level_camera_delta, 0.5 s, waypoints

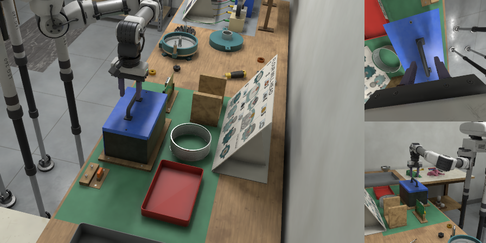R -123 753 1031, 0 100 -1, -97 0 23, 45. Base. Camera 967, 4 64 77, 100 -7 0

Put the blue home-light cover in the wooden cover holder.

R508501512501500500500 B500500500
